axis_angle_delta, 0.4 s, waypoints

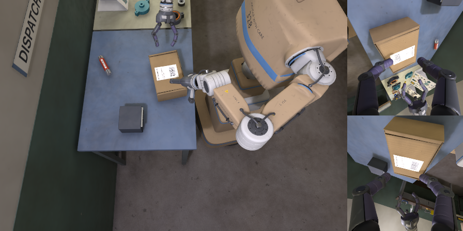R 452 -152 192, 21 58 -79, -97 0 -26, 60, tips 0 -38 146, 0 38 147. L 435 65 188, 37 -50 -78, 89 -5 46, 50, tips 0 34 146, 0 -33 147. Base. Camera 539 528 1101, -5 -32 -95, -97 22 -3

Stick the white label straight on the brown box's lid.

done
